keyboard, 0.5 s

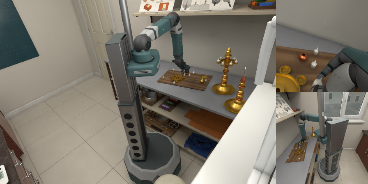R 338 783 1453, -12 95 28, 92 0 39, 6, tips 15 32 125, 15 60 126, 7 44 64. Base. Camera 865, -8 53 84, 99 15 0

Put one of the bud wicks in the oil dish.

> a7 f4 w1 x6
